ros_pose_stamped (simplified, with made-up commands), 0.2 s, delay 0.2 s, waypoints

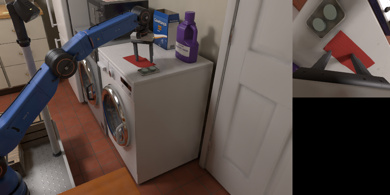R 104 841 118, -8 11 -99, -74 -67 -2, 82. Camera 1254 238 664, -75 40 -53, 47 88 0
pose: {position: {x: 0.1043, y: 0.8405, z: 0.1177}, orientation: {x: -0.912, y: 0.405, z: 0.059, w: 0.036}}
gripper: {position: 0.0816}

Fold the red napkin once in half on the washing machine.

pose: {position: {x: 0.1044, y: 0.8405, z: 0.1155}, orientation: {x: -0.911, y: 0.405, z: 0.063, w: 0.038}}
gripper: {position: 0.0796}
